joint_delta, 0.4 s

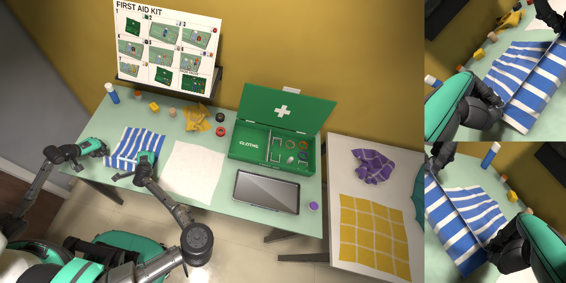R joints 82 54 -98 113 38 -42 56, 517 -105 74, 13 7 -99, 89 43 15, 0, tips 14 37 123, 22 46 124, 4 45 125, -12 45 120, -28 89 109. L joints 17 14 -16 113 20 -74 -2, 516 107 75, 14 -6 -99, -90 41 -15, 0, tips 15 -38 124, 23 -48 125, 5 -47 126, -12 -45 121, -27 -49 110. Torso joints 270. Base. Camera 195 -457 1019, 48 7 -87, 23 -97 5

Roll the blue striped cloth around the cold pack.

R558418464383699456377500t502514495i498490496m501496498r500500500l500501499 L609489463382515406511501t503483494i497512495m500505497l500500500
